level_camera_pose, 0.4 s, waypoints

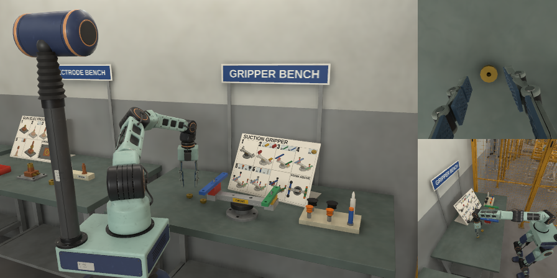R -114 653 1692, -1 100 3, 100 1 -1, 52. Base. Camera 1581, -1 25 97, 100 3 0
R471663673499600503600501499052 B500500500

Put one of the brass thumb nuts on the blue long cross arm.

R471664673498600503600502498052
